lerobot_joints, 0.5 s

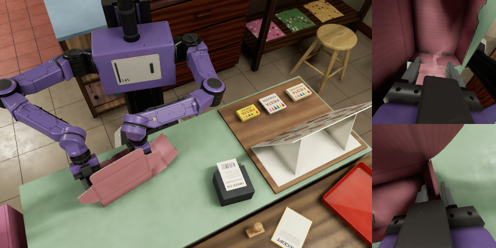R joints 107 61 73 113 -89 -68 57, 581 -222 44, 56 13 -82, 31 -95 6, 34. L joints 92 10 101 80 -45 -126 42, 498 -31 75, 0 0 -100, -96 -29 0, 66. Torso joints 567. Base. Camera 1047 30 1031, -57 11 -82, 20 98 -1
{"right_j1.pos": 106.9, "right_j2.pos": 61.1, "right_j3.pos": 72.7, "right_j4.pos": 112.6, "right_j5.pos": -88.5, "right_j6.pos": -68.2, "right_j7.pos": 57.4, "right_grip.pos": 36, "left_j1.pos": 92.0, "left_j2.pos": 9.8, "left_j3.pos": 100.6, "left_j4.pos": 79.7, "left_j5.pos": -45.4, "left_j6.pos": -126.3, "left_j7.pos": 41.7, "left_grip.pos": 70, "t1.pos": 566.7, "forward.pos": 0.0, "left.pos": 0.0, "turn_left.pos": 0.0}

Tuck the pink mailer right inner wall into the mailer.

{"right_j1.pos": 105.1, "right_j2.pos": 61.6, "right_j3.pos": 71.0, "right_j4.pos": 114.3, "right_j5.pos": -100.8, "right_j6.pos": -64.0, "right_j7.pos": 60.4, "right_grip.pos": 27, "left_j1.pos": 90.9, "left_j2.pos": 9.4, "left_j3.pos": 100.5, "left_j4.pos": 78.7, "left_j5.pos": -46.2, "left_j6.pos": -126.0, "left_j7.pos": 40.5, "left_grip.pos": 70, "t1.pos": 565.8, "forward.pos": -0.1, "left.pos": 0.0, "turn_left.pos": 0.0}
